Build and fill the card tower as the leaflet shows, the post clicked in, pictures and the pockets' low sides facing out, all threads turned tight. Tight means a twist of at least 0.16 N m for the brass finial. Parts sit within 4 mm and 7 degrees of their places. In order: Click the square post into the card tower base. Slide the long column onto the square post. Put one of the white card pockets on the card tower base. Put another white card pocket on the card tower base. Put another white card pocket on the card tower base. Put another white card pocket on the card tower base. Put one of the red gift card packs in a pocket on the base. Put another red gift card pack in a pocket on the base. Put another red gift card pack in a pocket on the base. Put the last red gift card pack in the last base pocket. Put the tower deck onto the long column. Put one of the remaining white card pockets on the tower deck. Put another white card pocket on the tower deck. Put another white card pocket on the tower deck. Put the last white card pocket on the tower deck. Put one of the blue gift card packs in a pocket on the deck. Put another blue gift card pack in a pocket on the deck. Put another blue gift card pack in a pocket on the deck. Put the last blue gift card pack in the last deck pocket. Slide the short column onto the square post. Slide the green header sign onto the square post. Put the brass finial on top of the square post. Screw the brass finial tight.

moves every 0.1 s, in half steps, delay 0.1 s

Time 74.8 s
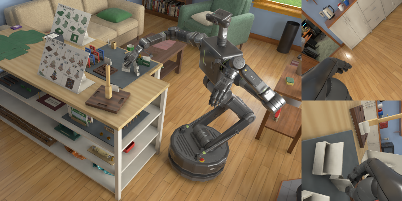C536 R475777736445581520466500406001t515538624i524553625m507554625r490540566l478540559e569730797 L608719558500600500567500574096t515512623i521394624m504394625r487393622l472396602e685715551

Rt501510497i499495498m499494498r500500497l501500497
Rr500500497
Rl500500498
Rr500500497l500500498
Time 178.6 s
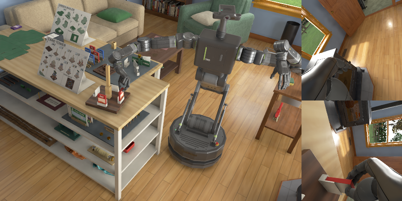C536 R473764633479577439594499466007t515536625i524558625m507559625r490543556l478542551e507725726 L712719608500600500490500599096t515512623i521394624m504394625r487393622l472396602e768715661

R500506500
hold
hold
Rt500507498i499497499m499496499
Rt500501500i500499500m500499500
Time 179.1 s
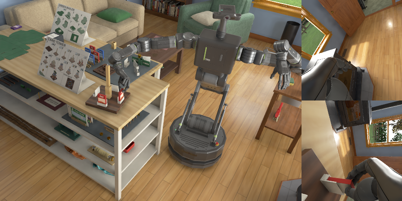C536 R473765632479577439594499466007t515536625i524558625m507559625r490543556l478542551e507726726 L712719608500600500490500599096t515512623i521394624m504394625r487393622l472396602e768715661

Rt500499500i500501500m500501500
Rt500499500i500502500m500502500
Rt500498500i500503500m500502500
Rt500498500i500503500m500503500
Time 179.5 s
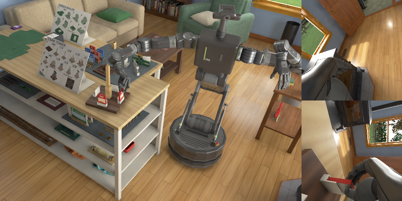C536 R473765632479577439594499466011t515534625i524560625m506561626r490543556l478542551e507726726 L712719608500600500490500599096t515512623i521394624m504394625r487393622l472396602e768715661

Rt500494500i500505500m500505500r500499502l500499501
Rt500495499i500503500m500503499r500498506l501498505
Rt500497499r500499504l500499504
Rr500499506l501498504
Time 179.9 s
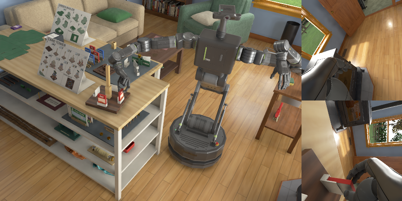C536 R473765632479577439594499466021t515529625i524565626m507565625r490542560l478540554e507726726 L712719608500600500490500599096t515512623i521394624m504394625r487393622l472396602e768715661

R500494500r500499505l501498503
R500478500r500498503l501499503
R500456500r500500502
R500436500r500500501l500500501e496472498
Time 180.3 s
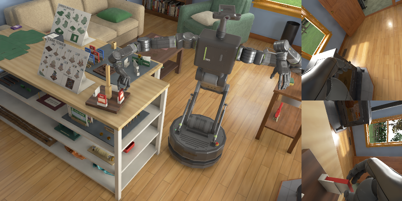C536 R473762632479577439594499466021t515529624i524565626m507565625r490540565l479538558e507725726 L712719608500600500490500599096t515512623i521394624m504394625r487393622l472396602e768715661

R500430500t500498500i500502500m500502500r500500501l500500501e495468496
R500440500
R500462500l500501501
hold
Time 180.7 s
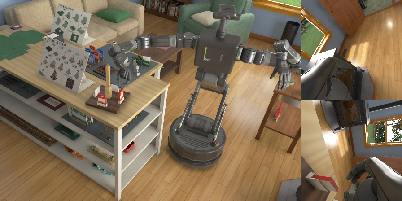C536 R473749632479577439594499466024t514527624i524566626m507566625r490540566l478538559e506720726 L712719608500600500490500599096t515512623i521394624m504394625r487393622l472396602e768715661

hold
hold
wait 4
B498499500
B491494498
